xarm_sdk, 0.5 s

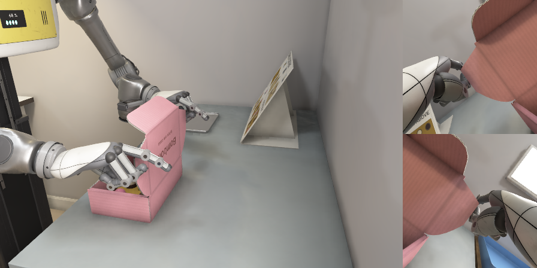R 529 -250 121, 63 13 -76, 75 16 65, 0, tips 27 85 102, 31 118 131, 6 43 70, -11 41 64. L 531 84 122, 63 -13 -77, -75 17 -64, 0, tips 27 -85 102, 31 -119 131, 5 -43 70, -10 -41 63. Base. Camera 773 -688 431, -25 89 -38, 97 26 -2
right.set_servo_cartesian([529.3, -250.0, 121.4, 139.8, 0.2, 101.8])
right.set_gripper_position(0)
right.move_thumb(27.2, 84.9, 101.7)
right.move_index(30.7, 118.2, 131.4)
right.move_middle(5.6, 43.2, 70.2)
right.move_ring(-10.9, 41.0, 63.6)
left.set_servo_cartesian([530.7, 83.8, 122.4, -140.2, 0.3, -102.4])
left.set_gripper_position(0)
left.move_thumb(27.2, -85.3, 102.1)
left.move_index(30.9, -118.5, 131.3)
left.move_middle(5.3, -43.0, 70.3)
left.move_ring(-10.4, -40.5, 63.1)
base.move(0.0, 0.0, 0.0)

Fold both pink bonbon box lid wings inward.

right.set_servo_cartesian([496.7, -242.2, 116.8, 140.2, -0.1, 101.8])
right.move_thumb(27.3, 84.7, 101.9)
right.move_index(30.5, 118.5, 130.9)
right.move_middle(5.8, 43.2, 69.0)
left.set_servo_cartesian([498.0, 76.0, 117.0, -140.2, 0.3, -102.5])
left.move_thumb(27.4, -84.9, 102.4)
left.move_index(30.6, -118.6, 131.5)
left.move_middle(5.6, -42.7, 69.4)
left.move_ring(-10.3, -40.6, 63.0)
base.move(0.1, -0.1, 0.0)
